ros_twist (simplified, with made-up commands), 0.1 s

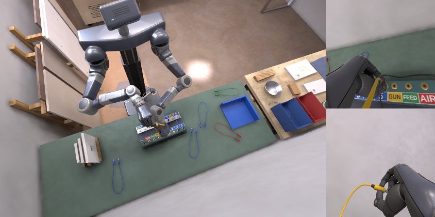R 647 6 1349, 81 16 -56, 56 5 82, 2, tips 18 34 106, 18 57 108, 6 45 63, -10 43 56, -22 42 51. L 637 47 995, 11 -22 -97, -90 -43 0, 0, tips 15 -35 125, 16 -54 126, 6 -43 70, -10 -41 62, -21 -40 56. Base. Camera 829 -26 2131, -32 13 -94, 34 94 1

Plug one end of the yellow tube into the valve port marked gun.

right_twist: {linear: {x: 0.000, y: 0.000, z: 0.000}, angular: {x: 0.00, y: 0.00, z: 0.00}}
right_gripper: {position: 0.000}
right_thumb: {thumb_x: 0.000, thumb_y: 0.000, thumb_z: 0.000}
right_index: {index_x: 0.000, index_y: 0.000, index_z: 0.000}
right_middle: {middle_x: 0.000, middle_y: 0.000, middle_z: 0.000}
right_ring: {ring_x: 0.000, ring_y: 0.000, ring_z: 0.000}
right_little: {little_x: 0.000, little_y: 0.000, little_z: 0.000}
left_twist: {linear: {x: 0.000, y: 0.000, z: 0.000}, angular: {x: 0.00, y: 0.00, z: 0.00}}
left_gripper: {position: 0.000}
left_thumb: {thumb_x: 0.000, thumb_y: 0.000, thumb_z: 0.000}
left_index: {index_x: 0.000, index_y: 0.000, index_z: 0.000}
left_middle: {middle_x: 0.000, middle_y: 0.000, middle_z: 0.000}
left_ring: {ring_x: 0.000, ring_y: 0.000, ring_z: 0.000}
left_little: {little_x: -0.004, little_y: 0.011, little_z: 0.011}
cmd_vel: {linear: {x: 0.000, y: 0.000}, angular: {z: 0.00}}
